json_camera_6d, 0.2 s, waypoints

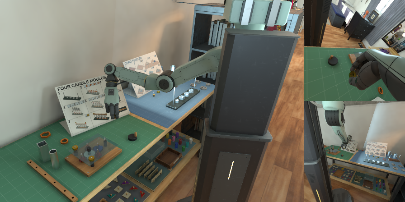R -215 81 1307, -3 88 48, 7 48 -88, 17, tips 19 38 148, 31 74 150, 8 74 150, -13 52 67. Base. Camera 821, 3 -88 -47
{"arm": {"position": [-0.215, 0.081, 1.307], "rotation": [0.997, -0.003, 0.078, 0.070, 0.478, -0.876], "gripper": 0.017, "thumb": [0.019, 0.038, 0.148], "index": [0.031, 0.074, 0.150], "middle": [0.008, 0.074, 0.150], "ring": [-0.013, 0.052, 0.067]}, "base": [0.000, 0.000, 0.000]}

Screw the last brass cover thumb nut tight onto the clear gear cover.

{"arm": {"position": [-0.214, 0.081, 1.308], "rotation": [0.997, 0.004, 0.076, 0.064, 0.477, -0.877], "gripper": 0.001, "thumb": [0.022, 0.060, 0.141], "index": [0.029, 0.062, 0.146], "middle": [0.008, 0.064, 0.145], "ring": [-0.013, 0.052, 0.067]}, "base": [0.000, 0.000, 0.091]}
